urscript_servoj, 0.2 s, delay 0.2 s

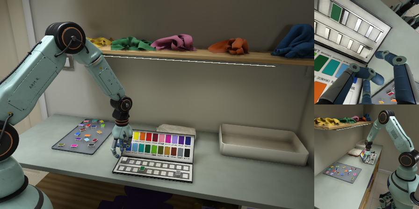R joints 31 34 110 7 30 -128, 386 -246 871, 0 -1 -100, -2 100 -1, 46, tips 0 28 102, 28 16 147, -28 16 147. Torso joints 289. Base. Camera -494 -592 1476, 91 20 -36, 22 -98 2
servoj([0.5412, 0.5851, 1.9211, 0.1143, 0.5312, -2.2300])
rq_move(173)
set_thumb([0.000, 0.028, 0.102])
set_index([0.028, 0.016, 0.147])
set_middle([-0.028, 0.016, 0.147])
set_torso([0.289])
set_base([0.000, 0.000, 0.0000])

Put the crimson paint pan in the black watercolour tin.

servoj([0.3587, 0.5648, 1.9113, 0.0749, 0.5587, -1.9535])
